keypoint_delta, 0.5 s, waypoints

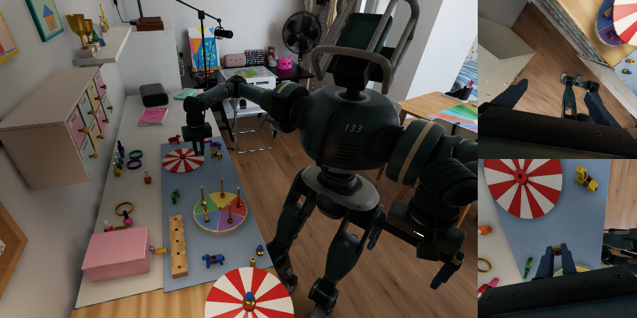R -168 602 901, 0 100 1, 93 -1 36, 15. L 325 476 312, 0 100 0, -70 0 71, 110. Base. Camera 744, 0 58 82, 100 1 0

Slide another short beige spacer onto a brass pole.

R621476352513500505485500494 L500500500 B500500500
